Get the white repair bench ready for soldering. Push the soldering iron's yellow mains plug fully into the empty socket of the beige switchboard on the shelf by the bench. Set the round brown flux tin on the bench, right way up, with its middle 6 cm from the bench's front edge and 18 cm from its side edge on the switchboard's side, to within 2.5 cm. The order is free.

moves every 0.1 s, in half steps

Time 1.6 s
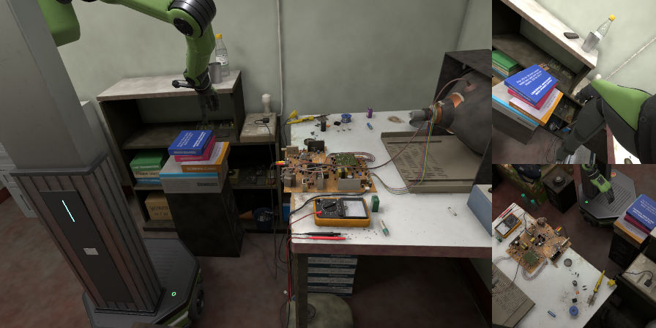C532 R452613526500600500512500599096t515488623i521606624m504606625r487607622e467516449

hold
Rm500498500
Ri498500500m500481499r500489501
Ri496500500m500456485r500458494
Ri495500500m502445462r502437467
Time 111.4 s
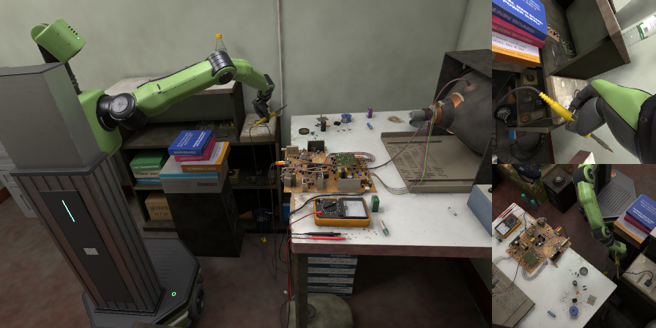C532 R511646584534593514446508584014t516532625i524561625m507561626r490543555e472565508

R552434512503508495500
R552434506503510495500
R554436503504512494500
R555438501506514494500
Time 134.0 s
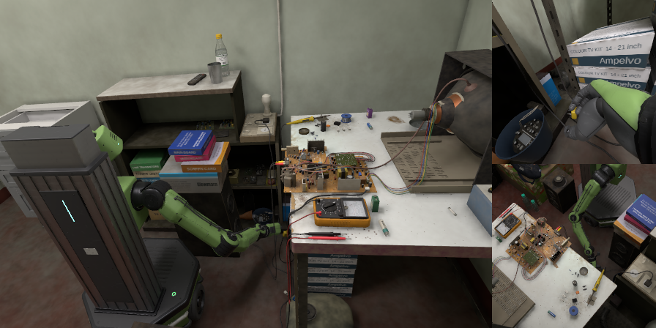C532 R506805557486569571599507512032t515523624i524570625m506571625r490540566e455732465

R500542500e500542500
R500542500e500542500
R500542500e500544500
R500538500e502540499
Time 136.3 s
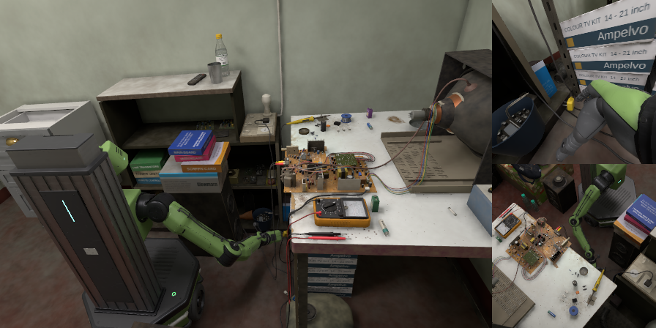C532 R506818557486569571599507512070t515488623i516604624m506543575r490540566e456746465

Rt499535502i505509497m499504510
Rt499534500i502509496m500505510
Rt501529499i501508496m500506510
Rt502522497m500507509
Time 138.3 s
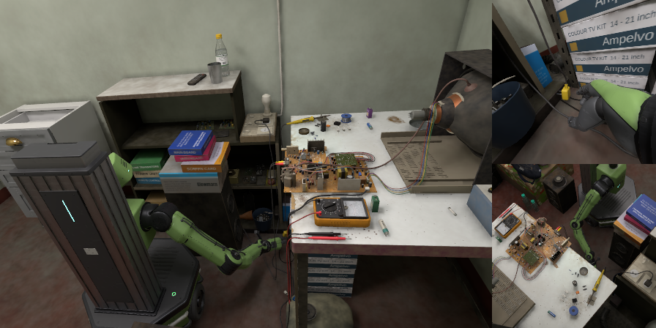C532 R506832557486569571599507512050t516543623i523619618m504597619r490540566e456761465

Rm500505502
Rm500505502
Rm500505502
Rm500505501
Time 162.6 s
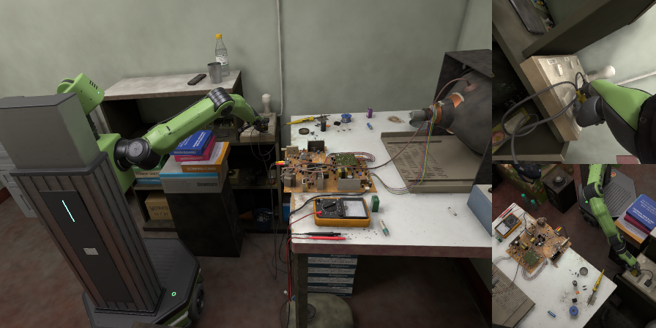C532 R508680604545588517489486598028t523570605i524619618m500608625r490540566e466599517

R505486509
R504484507498498501500
R504486505
R503488503502502499500
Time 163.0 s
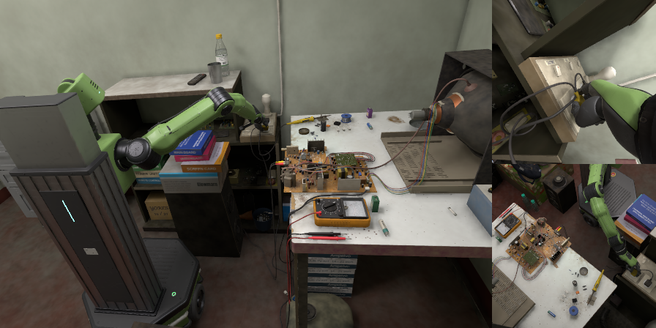C532 R509678604543589516487489598027t525568607i525615620m501605626r490540566e465599518

hold
hold
hold
R501490504
Rt501518479i497487505m502485501
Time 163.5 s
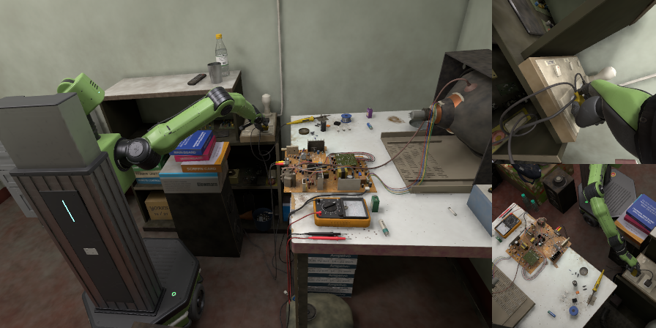C532 R509678605543589516487489598027t525568607i525615620m501605626r490540566e465599518

Rt494495505i502509495m500514497
Rt490493506i502508495m500518495
Rt487491507m500518495
Rt490494504i501507496m499510497
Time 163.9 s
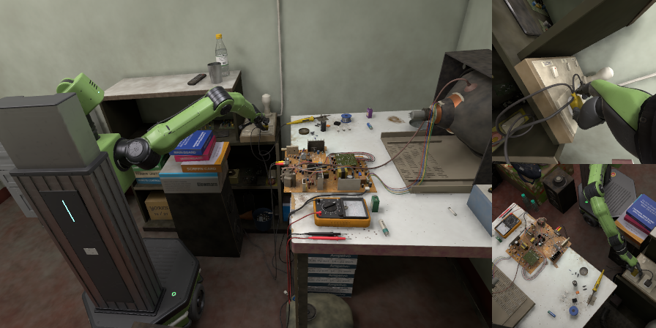C532 R509677605544588517488487598046t514560613i527620618m501623621r490540566e465598518

Rt499502497i500506496m499500501
Rt507505495i500506496m500496502
Rt510506495i500502499m500495502
Rt513507493m500497501
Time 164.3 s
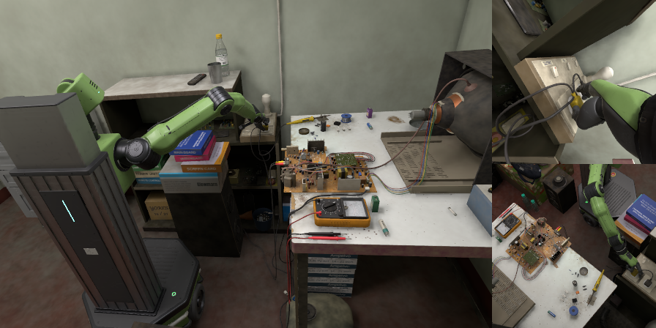C532 R509677605544588517488487598044t520563610i527625615m501620623r490540566e465598518

Rt513509491
Rt510509489
Rt503509489
Rt497508492
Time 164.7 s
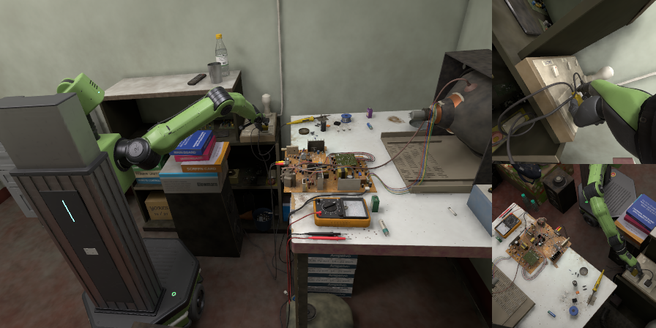C532 R509677605544588517488487598038t531569602i527625614m500619623r490540566e465598518

Rt494506495
Rt492503500
Rt491500504
Rt491498506
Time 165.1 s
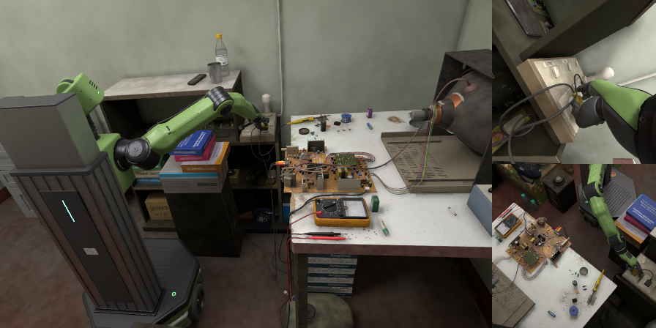C532 R508677605544588517487487598040t522568607i527625614m500619623r490540566e465598517

R503484501503500501500t493497506
R504464499506496504500t496498503
R503444491511490507500t500500499
R500432481513484508500i499500500m501500500
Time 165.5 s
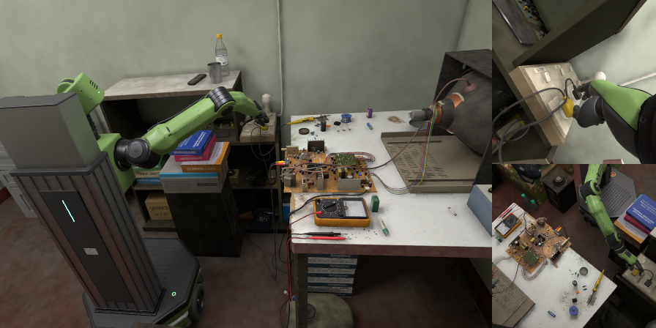C532 R509669604540589524483481597042t518565610i527625614m500619623r490540566e467597513

R498436473511478513500t499497502i498500500m502500500
R496446470504476520500t497495504i497500500m503500500
R498456469498478520500t497495505
R498464469494480519500
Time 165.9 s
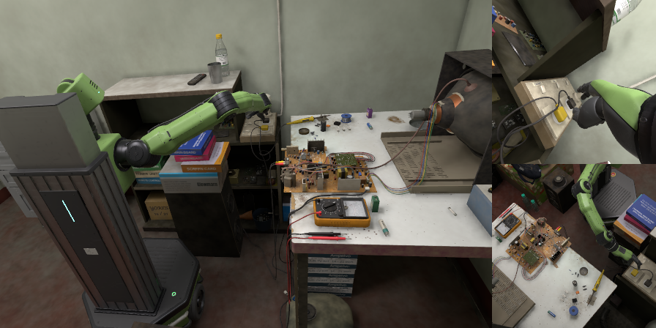C532 R508658598524592532470476592047t516560614i524625614m503619623r490540566e471597502

R497470472492484515500t499498502m501501499
R496476476492486513500
R498482480492490509500
R498488486494494506500
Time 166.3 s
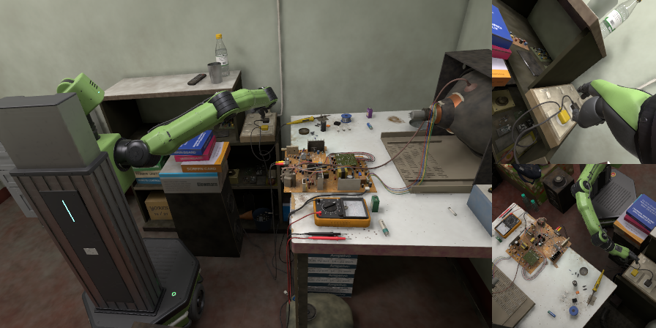C532 R507653593513595529463478590049t515559616i524625614m504620623r490540566e471597501

R499494492
R499498496499498503500
hold
R500498500500500500500
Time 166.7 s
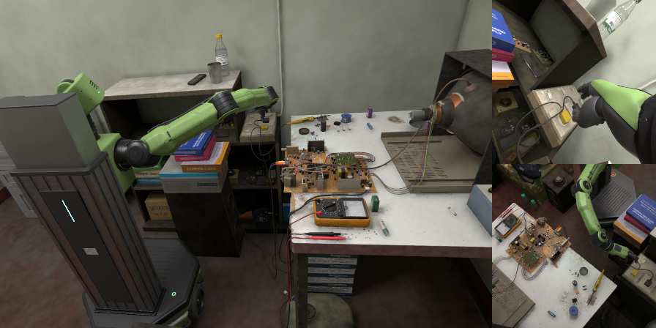C532 R506653592511595528463478590049t515559616i524625614m504620623r490540566e471597501

hold
hold
hold
hold
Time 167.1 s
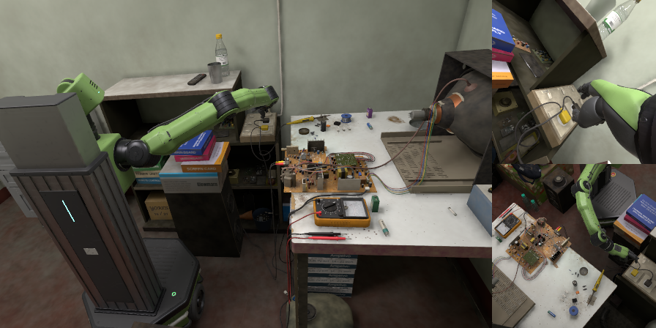C532 R507653592511595528463478590049t515559616i524625614m504620623r490540566e471597502

hold
hold
hold
hold
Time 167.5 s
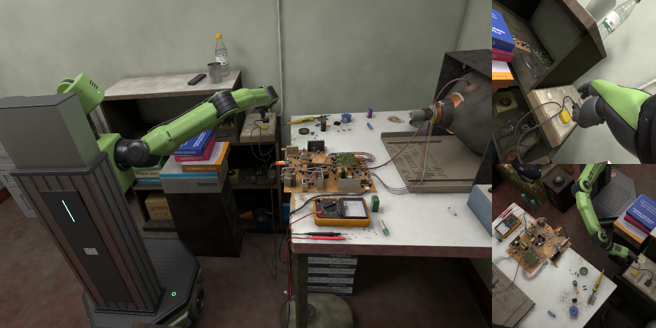C532 R507653592511595528463478590049t515559616i524625614m504620623r490540566e471597502

done
